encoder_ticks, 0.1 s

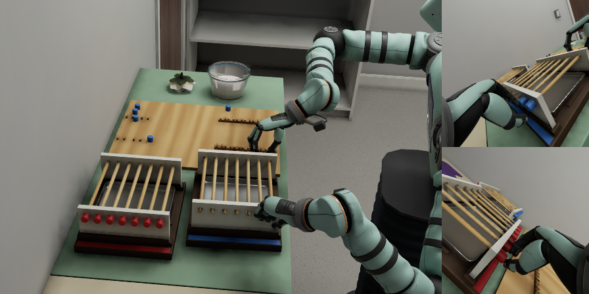R joints 98 23 -77 101 63 -89 120, 504 140 90, 18 22 -96, 94 25 24, 13, tips 13 26 105, 18 50 104, 6 53 105. L joints 8 40 39 122 101 -95 32, 442 399 93, 28 -37 -88, -94 8 -33, 10, tips 13 -22 105, 13 -53 104, 5 -37 62. Torso joints 195. Base. Camera 337 1357 890, 18 -82 -54, -97 -25 4
3160,2314,1177,3198,2764,1040,3412,13,13,26,105,18,50,104,6,53,105,2139,2507,2491,3434,3201,965,2415,10,13,-22,105,13,-53,104,5,-37,62,195,0,0,2048

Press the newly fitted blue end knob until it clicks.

3161,2306,1179,3196,2762,1048,3409,16,13,26,105,23,57,106,6,53,105,2142,2503,2482,3438,3204,967,2415,13,13,-22,105,13,-61,106,5,-37,62,195,0,0,2048
